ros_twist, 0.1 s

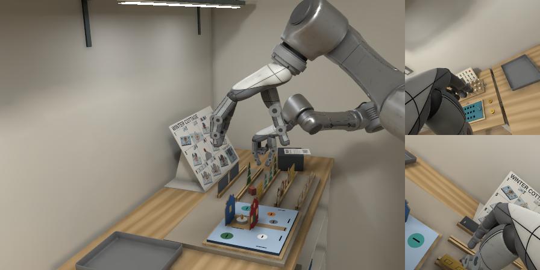R 561 -393 972, 4 -1 -100, 96 -29 4, 4, tips 16 35 134, 17 65 135, 7 47 80, -11 43 71. L 589 251 1248, 0 0 -100, -100 0 0, 104, tips 9 10 133, 25 -112 135, 6 -113 135, -11 -113 131. Base. Camera 575 996 1465, 14 -95 -27, -99 -13 -3

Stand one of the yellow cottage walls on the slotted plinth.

right_twist: {linear: {x: 0.025, y: -0.064, z: -0.191}, angular: {x: 0.06, y: 0.02, z: 0.08}}
right_gripper: {position: 0.005}
right_thumb: {thumb_x: 0.000, thumb_y: 0.000, thumb_z: 0.000}
right_index: {index_x: 0.000, index_y: 0.000, index_z: 0.000}
right_middle: {middle_x: 0.000, middle_y: 0.000, middle_z: 0.000}
right_ring: {ring_x: 0.000, ring_y: 0.000, ring_z: 0.000}
left_twist: {linear: {x: 0.000, y: 0.000, z: 0.000}, angular: {x: 0.00, y: 0.00, z: 0.00}}
left_gripper: {position: 0.104}
left_thumb: {thumb_x: 0.000, thumb_y: 0.000, thumb_z: 0.000}
left_index: {index_x: 0.000, index_y: 0.000, index_z: 0.000}
left_middle: {middle_x: 0.000, middle_y: 0.000, middle_z: 0.000}
left_ring: {ring_x: 0.000, ring_y: 0.000, ring_z: 0.000}
cmd_vel: {linear: {x: 0.000, y: 0.000}, angular: {z: 0.00}}
